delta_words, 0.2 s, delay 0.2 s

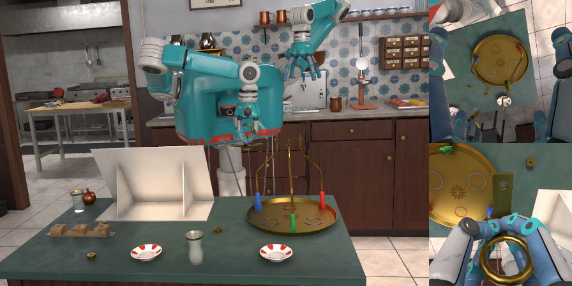R 87 275 1256, -6 100 4, -64 -7 76, 2, tips 0 -4 121, 7 0 122, 0 12 123, -7 0 122. L 314 103 1492, -1 100 1, 93 0 36, 126, tips 0 73 123, 73 0 123, 0 -73 123, -73 0 123. Base. Camera 575, -1 22 98, 100 7 0

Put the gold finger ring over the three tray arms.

R right 89 up 41 away 29 tipaway 1 cw 3 tipleft 1 close 2t500518487i462506461m500458450r538506458 L right 0t500500499i500500500m500500500r501500500 B500500500
